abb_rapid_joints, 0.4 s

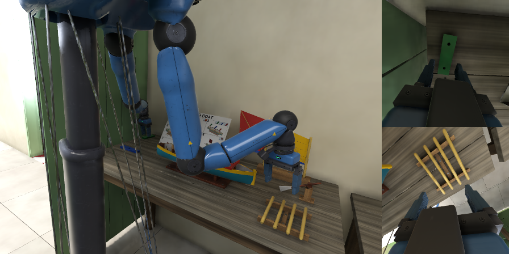R joints 27 6 115 0 -113 -27, 433 -399 162, 13 -7 -99, 0 -100 7, 94. L joints 55 34 50 7 -76 -41, 429 669 34, 17 4 -98, 27 -96 1, 52. Torso joints 764. Base. Camera -250 -749 529, 59 77 -26, 80 -59 7
T_ROB_R: MoveAbsJ [27.4,5.9,115.1,0.0,-112.9,-27.4], vmax, fine, tool0;
T_ROB_R: g_MoveTo 94.0;
T_ROB_L: MoveAbsJ [54.9,33.6,50.0,6.7,-76.1,-40.6], vmax, fine, tool0;
T_ROB_L: g_MoveTo 51.9;
Set_torso [764.0];
Set_base [0.0,0.0,0.0];

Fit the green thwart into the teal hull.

T_ROB_L: MoveAbsJ [54.8,34.9,44.6,6.9,-72.1,-41.1], vmax, fine, tool0;
